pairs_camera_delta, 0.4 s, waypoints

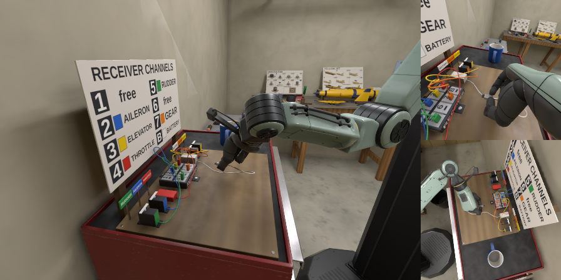R 37 77 596, -41 77 49, 35 -36 87, 0, tips 22 42 129, 24 68 131, 8 52 81, -13 50 71. Camera 345, -2 -92 -38

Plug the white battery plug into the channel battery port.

position x=+1 y=+0 z=-1 rotation rx=+0.1 ry=-0.1 rz=+0.1 thumb thumb_x=+0 thumb_y=+2 thumb_z=-1 index index_x=+0 index_y=-3 index_z=-1 middle middle_x=+0 middle_y=+0 middle_z=+0 ring ring_x=+0 ring_y=+0 ring_z=+0
